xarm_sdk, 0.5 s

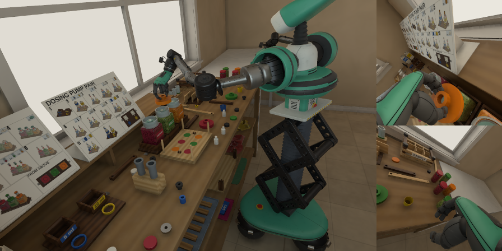R 462 -330 206, -1 0 -100, 98 -18 -1, 32, tips 16 23 125, 23 70 126, 6 70 126, -10 40 66, -22 39 60. L 498 507 232, 0 0 -100, 6 -100 0, 30, tips 14 -23 124, 24 -68 125, 7 -68 125, -10 -43 55, -22 -42 51. Base. Camera -517 1085 670, 71 -51 -48, -62 -77 -10
right.set_servo_cartesian([462.2, -329.5, 206.3, -179.7, 0.3, 79.7])
right.set_gripper_position(282)
right.move_thumb(15.6, 23.3, 124.9)
right.move_index(23.3, 69.7, 125.6)
right.move_middle(6.4, 70.4, 125.8)
right.move_ring(-9.9, 40.2, 65.8)
right.move_little(-21.6, 39.4, 59.7)
left.set_servo_cartesian([498.1, 507.5, 232.0, -179.7, -0.2, 3.3])
left.set_gripper_position(264)
left.move_thumb(14.0, -23.1, 124.0)
left.move_index(23.9, -67.9, 125.1)
left.move_middle(6.8, -68.1, 125.2)
left.move_ring(-9.8, -42.8, 55.5)
left.move_little(-21.9, -42.0, 50.6)
base.move(0.0, 0.0, 0.0)

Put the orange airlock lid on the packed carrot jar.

right.set_servo_cartesian([460.4, -326.2, 208.2, -179.8, 0.5, 79.7])
right.set_gripper_position(281)
right.move_thumb(15.7, 23.5, 125.0)
right.move_ring(-10.0, 40.2, 65.7)
right.move_little(-21.4, 39.2, 59.2)
left.set_servo_cartesian([496.3, 511.0, 231.4, -180.0, -0.4, 3.3])
left.set_gripper_position(132)
left.move_thumb(15.9, -45.0, 118.0)
left.move_index(22.4, -56.3, 122.1)
left.move_middle(6.4, -57.5, 121.7)
left.move_ring(-10.0, -42.6, 55.6)
left.move_little(-21.4, -41.6, 51.0)
base.move(5.3, -20.1, -3.0)
